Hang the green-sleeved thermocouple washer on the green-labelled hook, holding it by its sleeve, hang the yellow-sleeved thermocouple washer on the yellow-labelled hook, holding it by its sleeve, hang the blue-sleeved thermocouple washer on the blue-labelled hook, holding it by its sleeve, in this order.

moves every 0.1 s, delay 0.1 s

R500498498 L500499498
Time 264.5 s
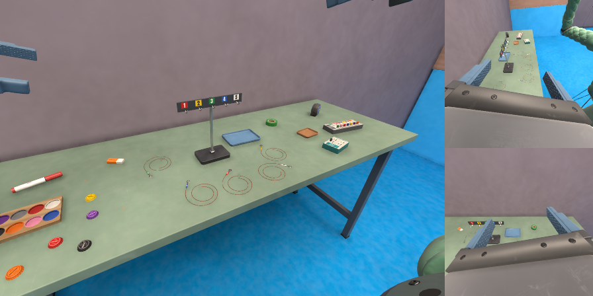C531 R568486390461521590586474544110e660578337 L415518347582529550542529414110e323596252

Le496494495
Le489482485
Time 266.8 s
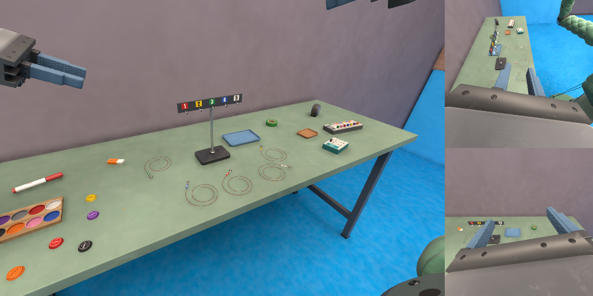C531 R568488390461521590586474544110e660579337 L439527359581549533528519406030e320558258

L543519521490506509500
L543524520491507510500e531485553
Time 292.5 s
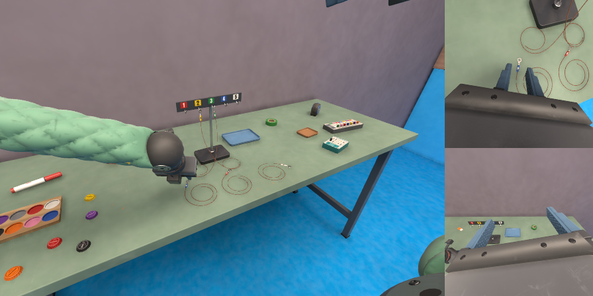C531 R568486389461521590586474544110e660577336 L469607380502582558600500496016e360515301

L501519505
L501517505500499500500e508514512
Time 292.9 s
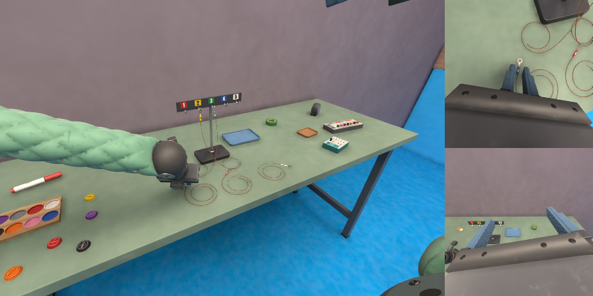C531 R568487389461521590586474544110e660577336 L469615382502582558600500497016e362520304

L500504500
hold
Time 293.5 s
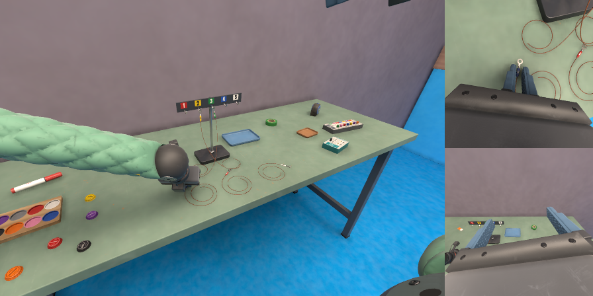C531 R568487389461521590586474544110e660577337 L469616383502582558600500497005e362521305

L500500499
L500495498
L501488497
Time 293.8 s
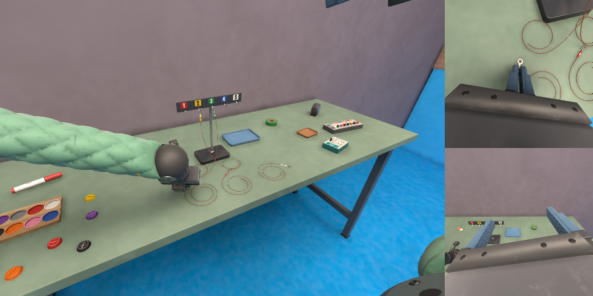C531 R568487389461521590586474544110e660577337 L469616383502582558600500497005e362521305

L502478496e503488498
L502473495e503484496
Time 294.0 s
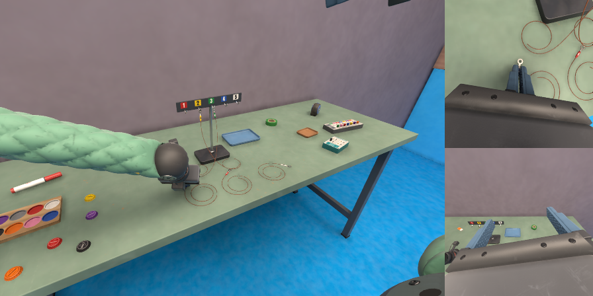C531 R568487389461521590586474544110e660577336 L470612382502582558600500497005e362518303

L501476495e504487497
L501482496
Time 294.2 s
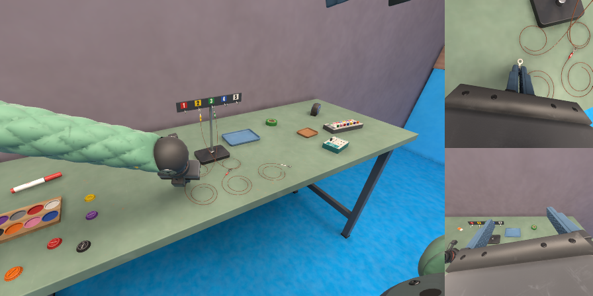C531 R568486389461521590586474544110e660577336 L470607381502582558600500497005e362514302

L500490498
hold
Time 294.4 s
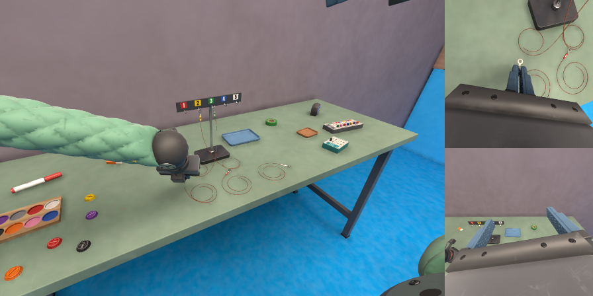C531 R568486389461521590586474544110e660577337 L470605381502582558600500497005e362513302

L499498499
hold
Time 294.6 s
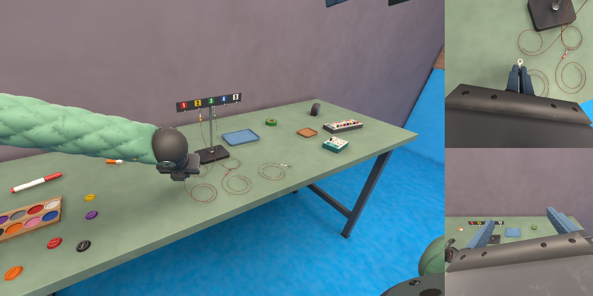C531 R568486389461521590586474544110e660577336 L470605381502582557600500497005e362513301

L500498498
hold
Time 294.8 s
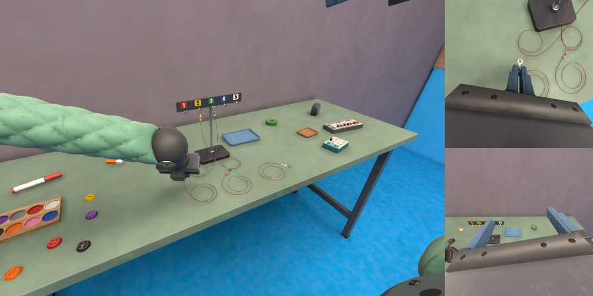C531 R568486389461521590586474544110e660577336 L470605381502582557600500497005e362513301

L503495502502499500500
L509487508506498500500
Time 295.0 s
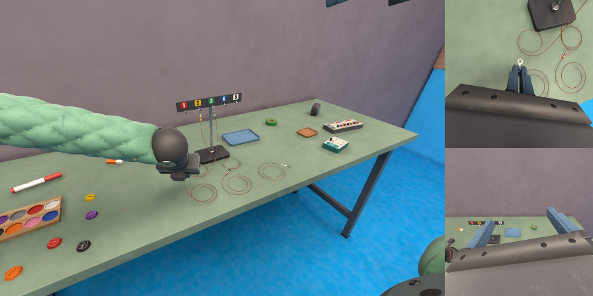C531 R568486389461521590586474544110e660577336 L471604381502581558600500498005e362513302

L518478515511496501500e520495514
L525469522515495501500e531492519
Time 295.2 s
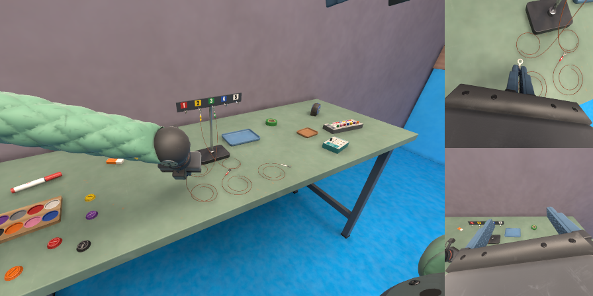C531 R568486389461521590586474544110e660577336 L473601384500578562600500499005e366511304

L530463526517494501500e535491521
L531461527518493501500e539493522
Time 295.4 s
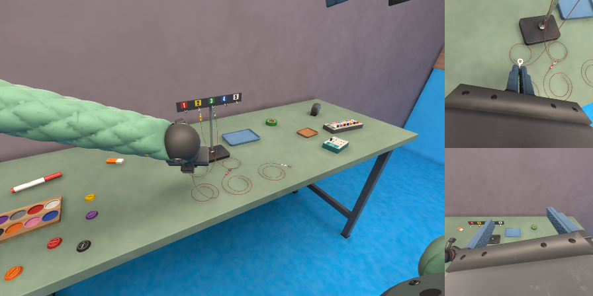C531 R568487389461521590586474544110e660577336 L479595389497571570600501503005e373509308

L531460526519493501500e541493521
L530460526520493502500e543492520
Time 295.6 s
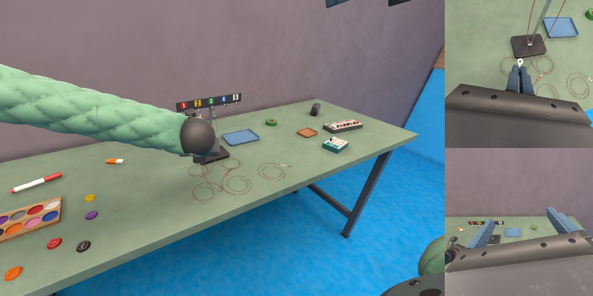C531 R568486389461521590586474544110e660577336 L487584397491558581599501510005e381506311

L529460525519494502500e545492519
L530459526519494503500e549492519
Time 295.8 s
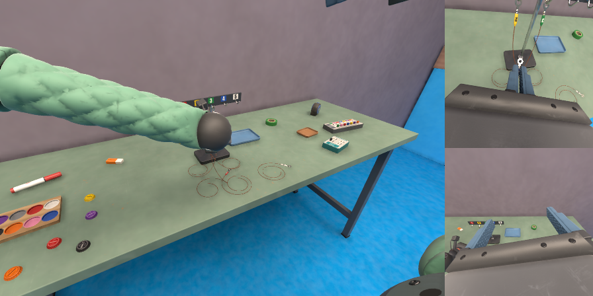C531 R567486389461521590586474544110e660576336 L492578401488550586599501514005e390504315

L530460525519493503500e550492517
L530461524519493504500e552493515
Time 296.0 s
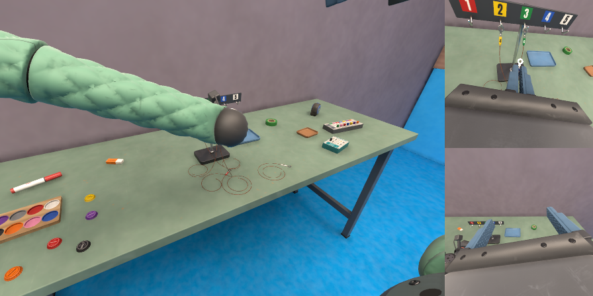C531 R568487389461521590586474544110e660577336 L498570407483538591598501518005e399501318

L524468524516494503500e546498513
L512482523511496502500e531504511
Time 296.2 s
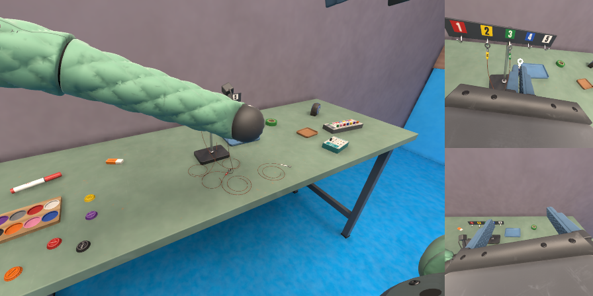C531 R567486389461521590586474544110e660576336 L505561413476523594597501524005e409499320

L501495519506498501500
L496502514
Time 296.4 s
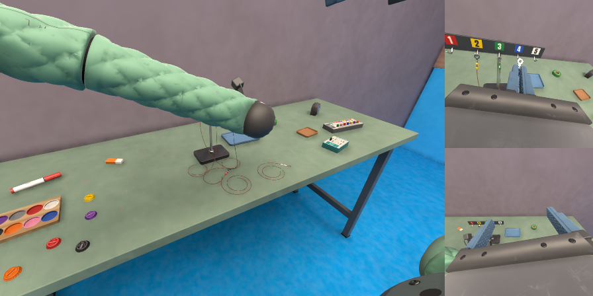C531 R567486389461521590586474544110e660576336 L506560417474518595597500526005e412500321

L495504507501500500500
hold
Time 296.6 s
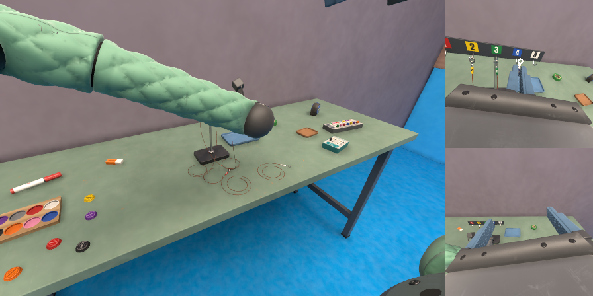C531 R567487389461521590586474544110e660576336 L505562420474517595596500526005e412502322

hold
hold
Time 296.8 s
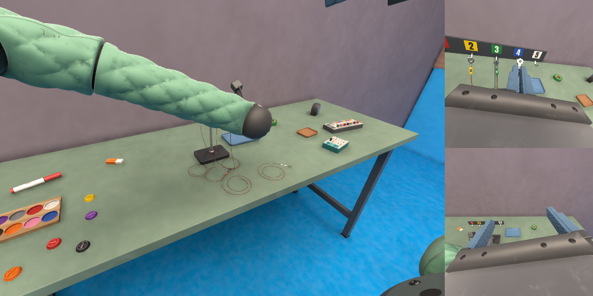C531 R567487389461521590586474544110e660576336 L505562420474517595596500526005e412502322

hold
hold
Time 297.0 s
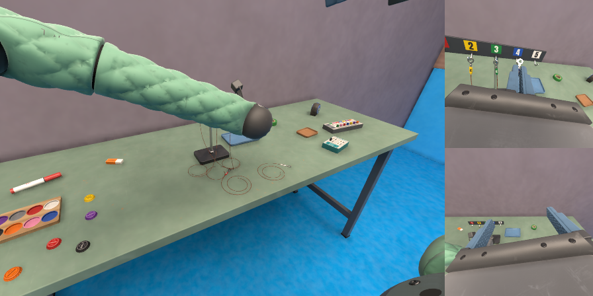C531 R567487389461521590586474544110e660576336 L505562420474517595596500526005e412502322

L499500500
L498501501
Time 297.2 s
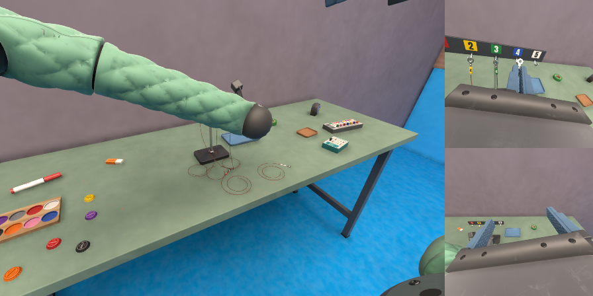C531 R567487389461521590586474544110e660576336 L505562420474517595596500526005e412502322

L498502501
L497502502
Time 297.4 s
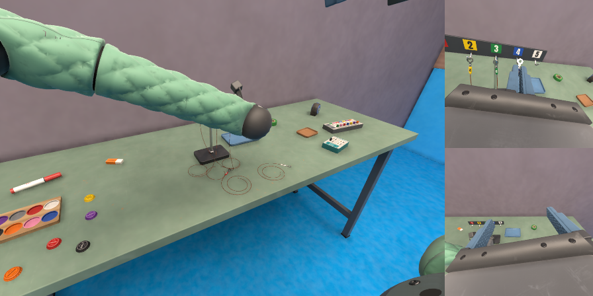C531 R567487389461521590586474544110e660576336 L505563421474517595596500526005e412503322

L498503502
L498504502
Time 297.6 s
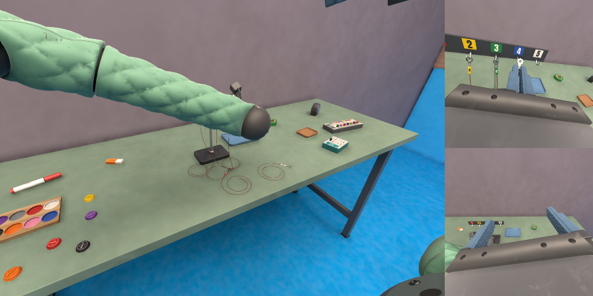C531 R567487389461521590586474544110e660576336 L504564422474517595596500526005e412503323

L498504502
L497503502
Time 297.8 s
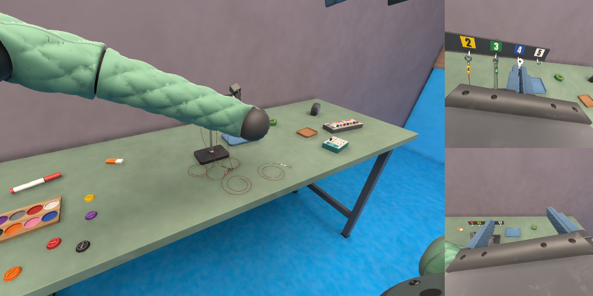C531 R567487389461521590586474544110e660576336 L504565423474517595596500526005e412504323

L498502501
L498501500
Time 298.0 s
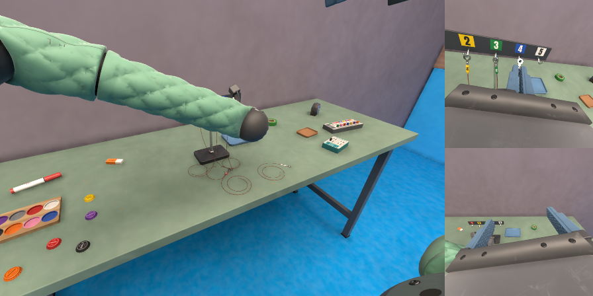C531 R567487389461521590586474544110e660576336 L504566423474517595596500526005e412505323

hold
hold
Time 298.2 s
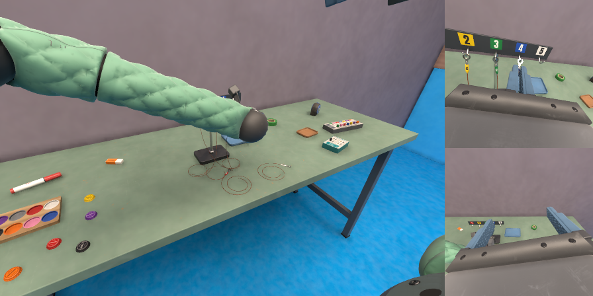C531 R567487389461521590586474544110e660576336 L503566423474517595596500526005e412505323

hold
L500498499500500500513
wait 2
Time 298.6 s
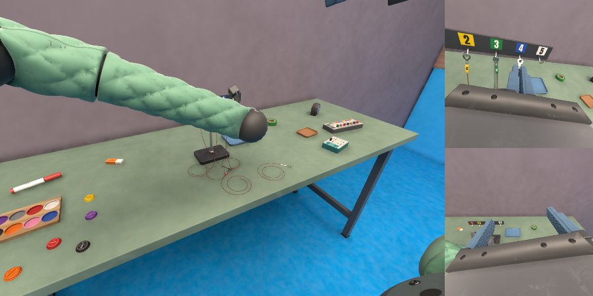C531 R567487389461521590586474544110e660576336 L504566424474517595596500526011e412505323

hold
L500498495
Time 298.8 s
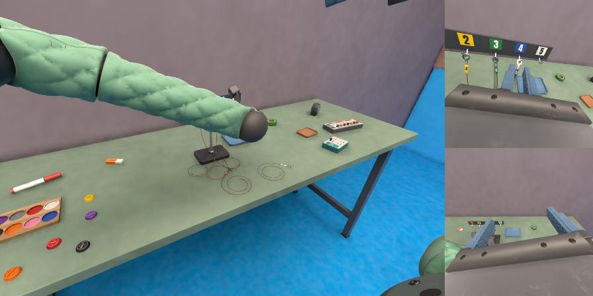C531 R567487389461521590586474544110e660576336 L504566424474517595596500526018e412505323

L501497490e505500501
L503495484500500500540e505497500
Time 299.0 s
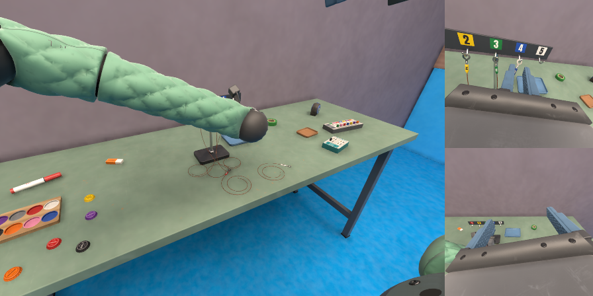C531 R567487389461521590586474544110e660576336 L504566422474517595596500526018e412504323

L506493478500500500540e505497500
L509488473500500500531e505495499
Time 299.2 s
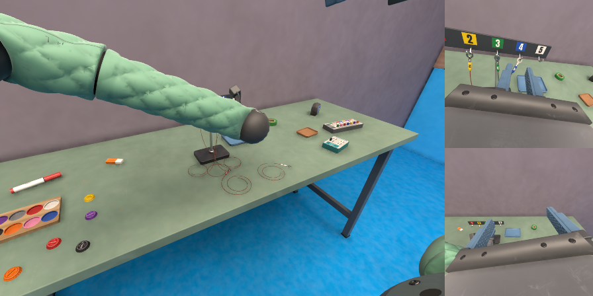C531 R567487389461521590586474544110e660576336 L505565419474517595597500526050e412503322

L512481468e507490497
L514474466e508486495
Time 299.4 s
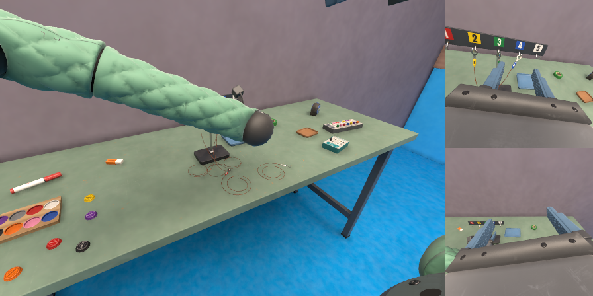C531 R567487389461521590586474544110e660576336 L507563413474517595597500526066e413500321

L515472466e509486495
L513475471e508488496
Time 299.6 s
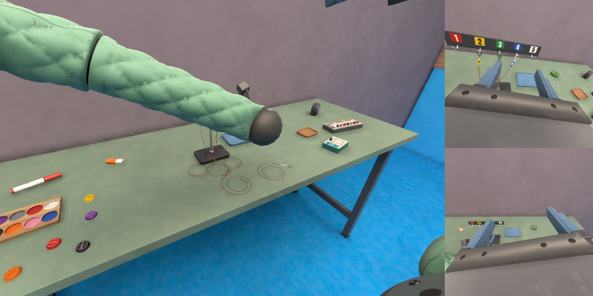C531 R567486389461521590586474544110e660576336 L511556405474517595597500526070e413496319

L510480477e508491497
L505488486
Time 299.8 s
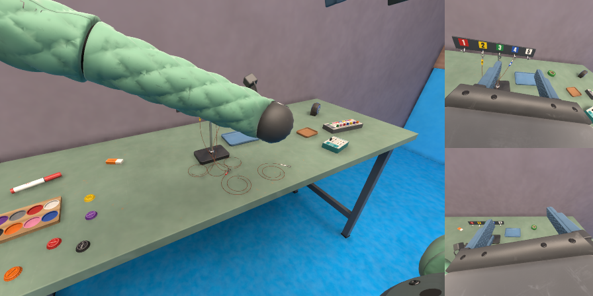C531 R567487389461521590586474544110e660576336 L513552400474517595597500526070e414493318

L502494493
hold
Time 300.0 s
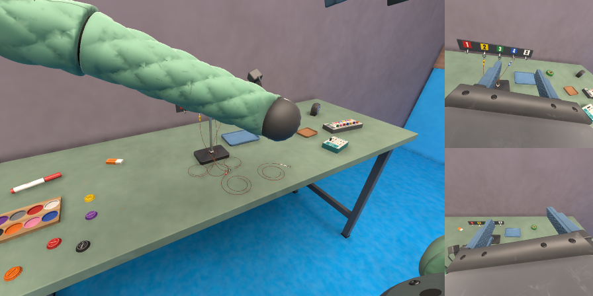C531 R567487389461521590586474544110e660576336 L514551399474517595597500526070e415492318

hold
hold
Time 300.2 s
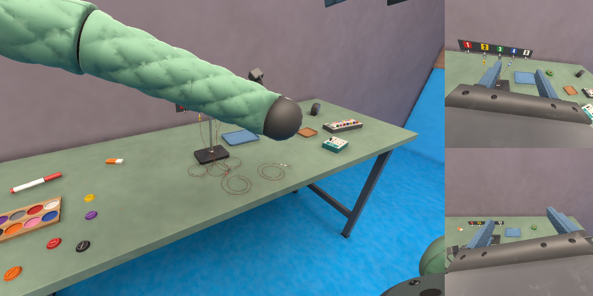C531 R567487389461521590586474544110e660576336 L514550398474517595597500526070e415492317

hold
hold
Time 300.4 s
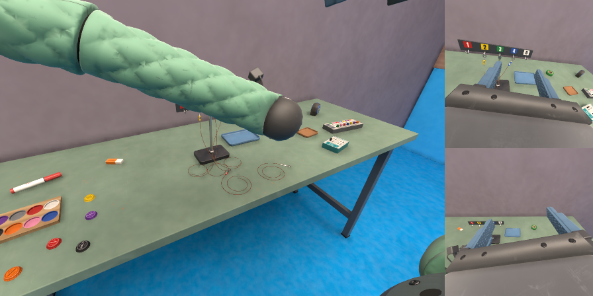C531 R567487389461521590586474544110e660576336 L514550398474517595597500526070e415492317

hold
hold
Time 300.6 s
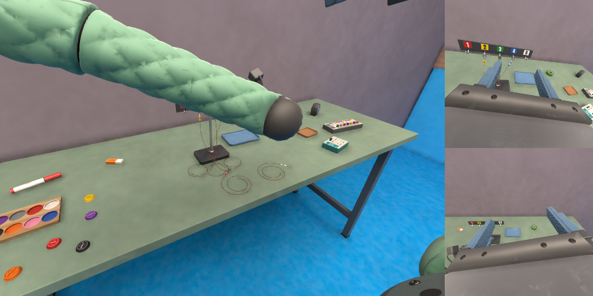C531 R567486389461521590586474544110e660576336 L514550398474517595597500526070e415492317

hold
hold
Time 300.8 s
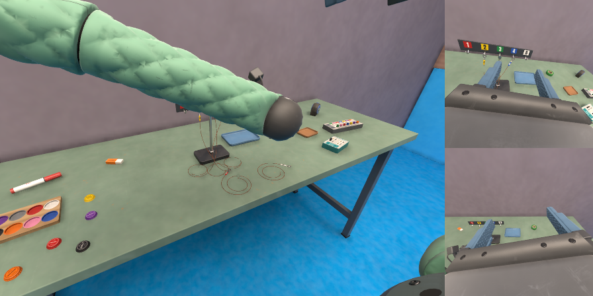C531 R567487389461521590586474544110e660576336 L514550398474517595597500526070e415492317

done
